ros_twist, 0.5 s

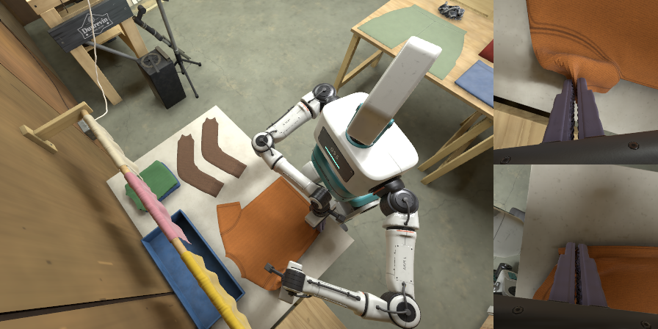R 231 185 28, -9 28 -96, 95 31 0, 3. L 465 324 42, -1 4 -100, -69 -72 -3, 6. Base. Camera 571 272 1152, -13 -40 -91, -92 39 -4

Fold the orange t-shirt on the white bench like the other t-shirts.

right_twist: {linear: {x: 0.010, y: -0.030, z: 0.037}, angular: {x: 0.16, y: 0.05, z: 0.00}}
right_gripper: {position: 0.001}
left_twist: {linear: {x: 0.020, y: -0.065, z: 0.079}, angular: {x: 0.12, y: 0.03, z: -0.19}}
left_gripper: {position: 0.007}
cmd_vel: {linear: {x: 0.000, y: 0.000}, angular: {z: 0.000}}
